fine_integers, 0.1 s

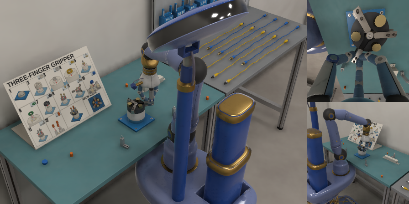R 297 -58 97, -1 4 -100, 83 -56 -3, 6, tips 0 -14 146, 6 7 143, -4 8 143. Base. Camera -679 967 1170, 54 -58 -61, -73 -68 1
29696,-5840,9671,-27347,-14593,-100,559,0,-1441,14617,610,729,14316,-387,753,14310,0,0,0

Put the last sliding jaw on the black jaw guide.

30140,-5140,9552,-27345,-14590,-102,1060,0,559,13517,-1090,-571,12916,1313,-647,12910,8,3,0
